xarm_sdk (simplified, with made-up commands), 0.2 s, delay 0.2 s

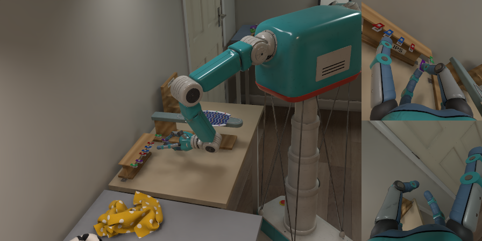R 523 -161 246, 94 34 -9, -9 -3 -100, 18, tips 0 -16 123, 96 0 108, 0 16 123, -92 0 112. L 221 599 97, 82 55 -14, 20 -5 98, 0, tips 0 7 122, 76 0 122, 0 -6 122, -76 0 121. Base. Camera -1120 1215 988, 78 -40 -48, -50 -86 -10
right.set_servo_cartesian([523.2, -160.6, 246.2, -95.4, 0.0, -70.3])
right.set_gripper_position(124)
right.move_thumb(0.0, -16.2, 123.1)
right.move_index(96.2, 0.0, 108.3)
right.move_middle(0.0, 15.6, 122.8)
right.move_ring(-92.1, 0.0, 112.1)
left.set_servo_cartesian([220.6, 599.3, 97.2, 98.4, -8.7, 122.5])
left.set_gripper_position(0)
left.move_thumb(0.0, 7.2, 122.1)
left.move_index(76.3, 0.0, 121.7)
left.move_middle(0.0, -6.2, 122.0)
left.move_ring(-75.7, 0.0, 121.5)
base.move(0.0, 0.0, 0.0)

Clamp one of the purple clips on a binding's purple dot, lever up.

right.set_servo_cartesian([522.9, -160.6, 246.3, -95.4, 0.0, -70.3])
right.set_gripper_position(127)
right.move_thumb(0.0, -16.3, 123.1)
right.move_index(96.1, 0.0, 108.4)
right.move_middle(0.0, 16.1, 123.0)
right.move_ring(-96.0, 0.0, 108.2)
left.set_servo_cartesian([155.3, 530.4, 113.2, 97.4, -6.7, 98.6])
left.move_thumb(0.0, -16.1, 104.0)
left.move_index(75.5, 0.0, 122.1)
left.move_middle(0.0, 25.8, 94.0)
left.move_ring(-76.0, 0.0, 121.3)
